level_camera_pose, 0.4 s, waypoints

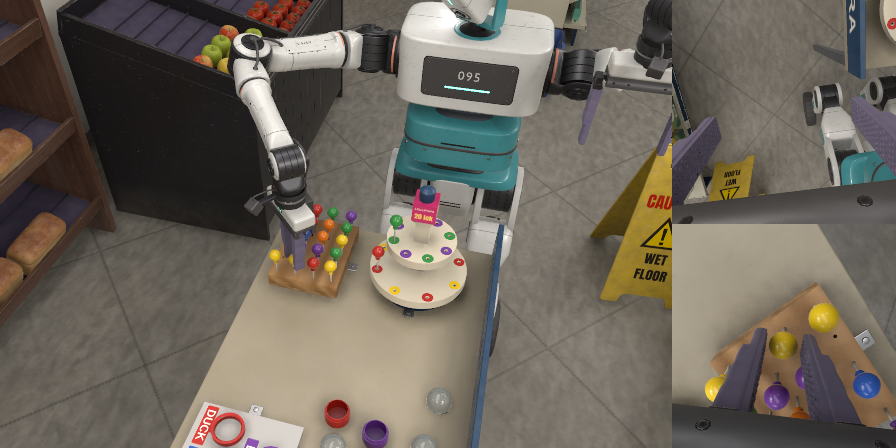R -92 975 934, 0 100 0, -50 0 87, 34. L 530 674 942, 0 100 0, -97 0 25, 128. Base. Camera 1027, 0 68 73, 100 0 0
R477744484500600500450500587034 L632668486500600500403500525128 B500500500

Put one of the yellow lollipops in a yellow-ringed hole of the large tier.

R477742483500600500450500587021 L633668486
